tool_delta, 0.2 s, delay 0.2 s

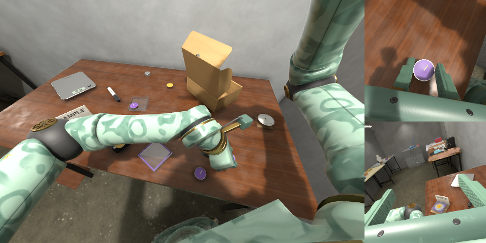R -37 -15 235, -98 7 17, 17 10 98, 110. L 152 367 147, 60 80 3, 5 0 -100, 36. Base. Camera 425, 0 79 61, 100 0 0

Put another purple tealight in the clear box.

R500500500 L450437447519500474498
